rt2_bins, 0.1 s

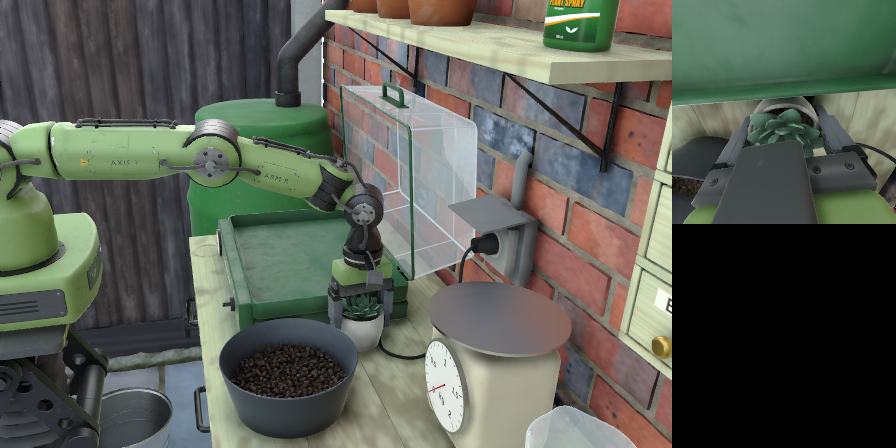R 579 -90 41, 0 0 -100, 99 10 0, 83. Camera 285 -980 619, 25 89 -38, 96 -26 1

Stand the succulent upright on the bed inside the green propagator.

0 128 128 128 128 128 128 40
